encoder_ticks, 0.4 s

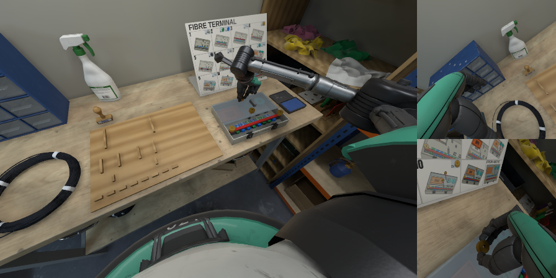R joints 67 55 -71 98 39 -95 98, 537 -327 962, 0 2 -100, 52 -85 -1, 18, tips 14 30 124, 24 63 125, 7 64 125, -10 42 56, -22 42 51. L joints 93 86 -40 117 89 -106 37, 361 378 1301, 0 -1 -100, -99 -16 0, 96, tips 15 12 123, 21 -106 124, 4 -106 125, -13 -107 122, -28 -104 102. Torso joints 318. Base. Head -18 52. Camera 95 -22 1363, 54 -19 -82, -30 -95 2
2815,2671,1245,3167,2497,965,3167,18,14,30,124,24,63,125,7,64,125,-10,42,56,-22,42,51,3101,3024,1597,3375,3058,847,2465,96,15,12,123,21,-106,124,4,-106,125,-13,-107,122,-28,-104,102,318,0,0,2048,1848,2639

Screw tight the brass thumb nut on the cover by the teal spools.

2805,2712,1247,3204,2497,1037,3070,22,15,30,124,24,66,125,7,66,125,-10,41,56,-21,41,51,3102,3025,1598,3376,3059,847,2466,96,15,12,123,21,-106,124,4,-106,125,-13,-107,122,-28,-104,102,318,0,0,2048,1848,2639
